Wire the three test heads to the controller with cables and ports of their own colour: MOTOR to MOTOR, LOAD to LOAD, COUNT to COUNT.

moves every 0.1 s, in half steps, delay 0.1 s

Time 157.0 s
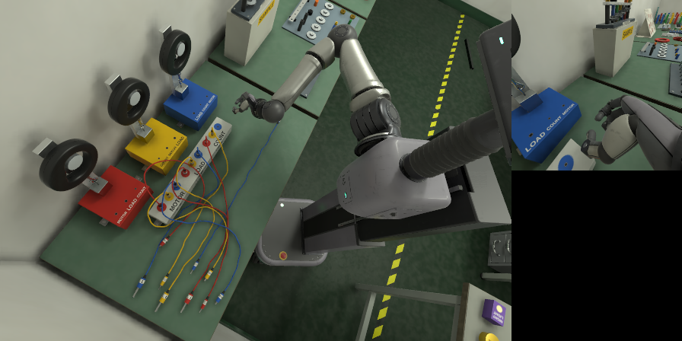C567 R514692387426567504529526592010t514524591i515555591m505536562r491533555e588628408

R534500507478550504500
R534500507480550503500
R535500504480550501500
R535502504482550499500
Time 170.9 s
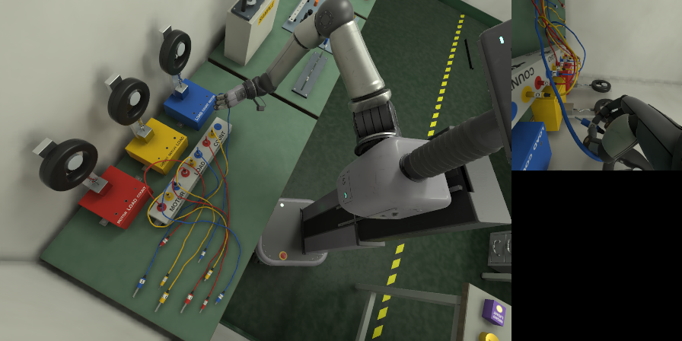C567 R496684381417555509461455420001t515529590i516546592m505538554r491535548e567601393

R527498490546472496500
R527498490546474496500
R525498490548474498500
R520498487547476500500
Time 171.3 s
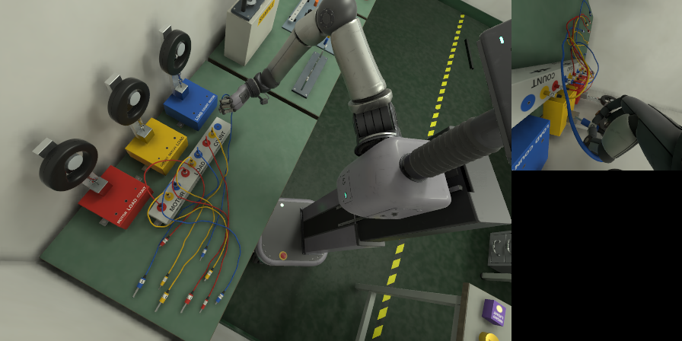C567 R500684379417555511473477406001t515529590i516546592m505538554r491535548e565595388

R503500483539480504500e490482477
R489502480530488509500
R477500482516496512500
R475500486506502511500
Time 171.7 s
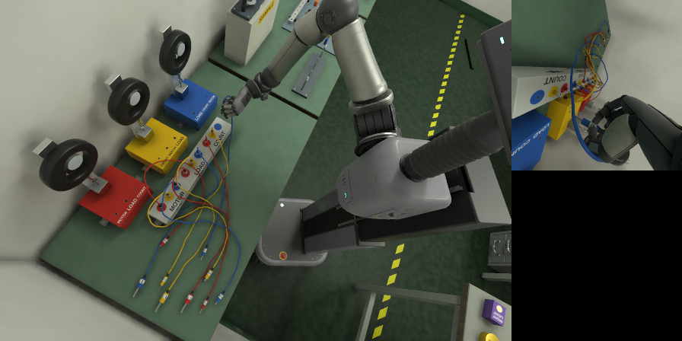C567 R500684377414550513483497402001t515529590i516546592m505538554r491535548e563591384

hold
hold
R497498496
hold
